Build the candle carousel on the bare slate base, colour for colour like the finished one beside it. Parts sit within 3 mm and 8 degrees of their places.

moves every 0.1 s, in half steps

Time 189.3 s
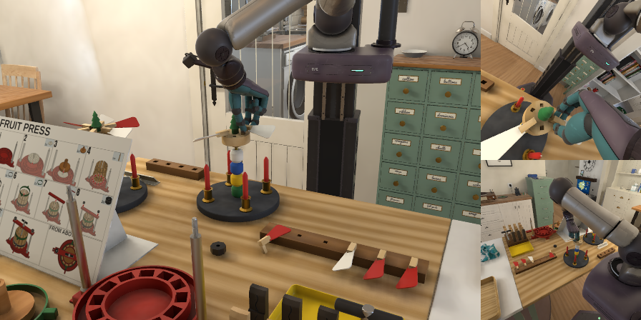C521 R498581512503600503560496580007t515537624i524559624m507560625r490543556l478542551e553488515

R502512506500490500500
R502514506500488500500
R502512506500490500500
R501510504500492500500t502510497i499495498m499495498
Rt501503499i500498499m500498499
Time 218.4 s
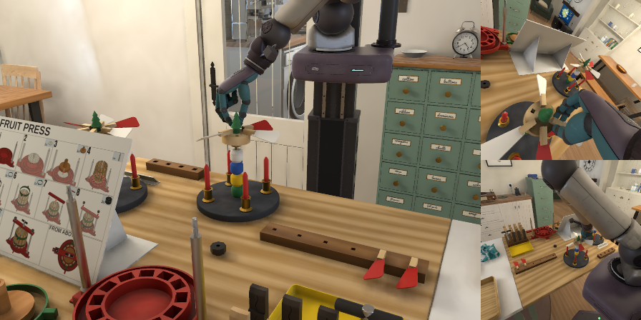C521 R491582526502600493400501492007t515534625i524556625m506557625r490543556l478542551e579468527

R503514503499512498500
R503512503
R501506502500504500500t502509497i499496498m500496498
Rt499500500i500499500m500499500
R500502500t500498500i500502500m500502500
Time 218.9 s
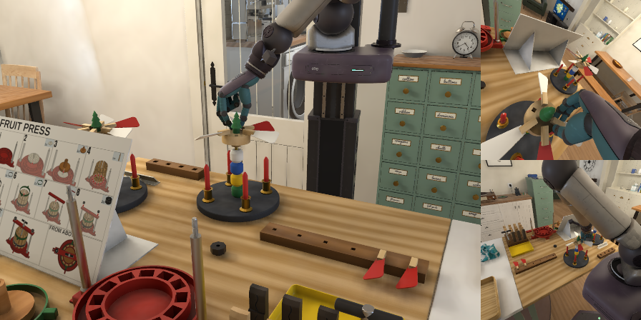C521 R491584526502600492400502497008t515533625i524556625m506558625r490543556l478542551e578468527

Rt500496500i500504500m500504500
Rt500494500i500509500m500508500r500499502l500499501
R500500503t501494500i500510501r500500504l501497503
R500492503i500510501r500499504l501498505
R498478504t501499500i499507501r500497504
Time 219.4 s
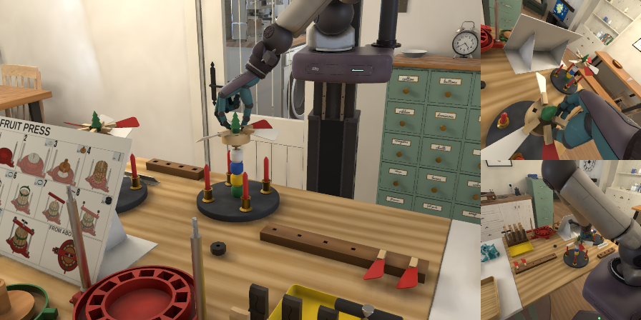C521 R491584526502600493400502497024t515526625i524566625m506566625r490543559l479539554e578468527

R498458504t500501500i499503500r500497504l500500502e473432558
R498440504i500498500r500499504l500501503e440392605
R500426503r500501503l500500504e410368649
R502408499499496498500r500500502l500500503e401368686
R503396492500490500500r500500502e425394689
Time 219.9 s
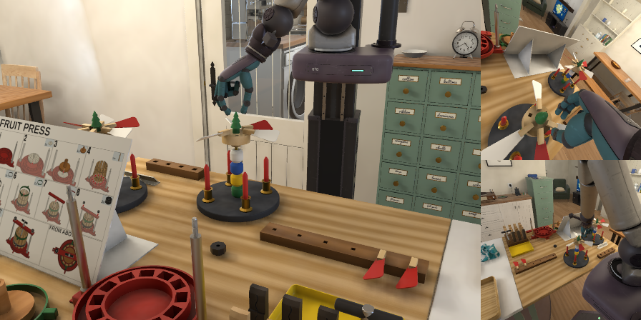C521 R492572526502600492400502497024t515527625i524567625m506566625r490541565l479539559e565447549

R522418473500474500500i500499500e461436642
R542456453502456499500
R551496440502448499500
R550518436502446499500
R548530440502448499500
